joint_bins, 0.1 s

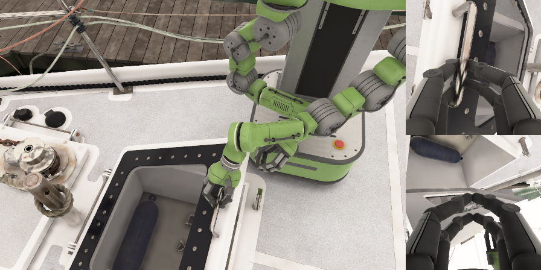R joints -64 -44 38 106 68 136 143, 337 -150 292, 67 -55 -51, 72 66 23, 0, tips 18 -8 146, 18 5 146, -18 6 146, -18 -7 146. L joints -50 35 29 50 137 106 -63, 544 -283 380, 41 -23 -89, 15 -94 31, 0, tips 18 -5 141, 18 -14 148, -18 -11 147, -18 -2 142. Torso joints 110. Camera 935 -197 1315, -55 -15 -82, -26 97 -1

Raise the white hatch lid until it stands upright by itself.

137 133 129 125 129 127 125 0 128 128 128 128 128 128 128 128 128 128 128 128 126 135 126 123 127 128 127 1 128 128 128 128 128 128 128 128 128 128 128 128 128
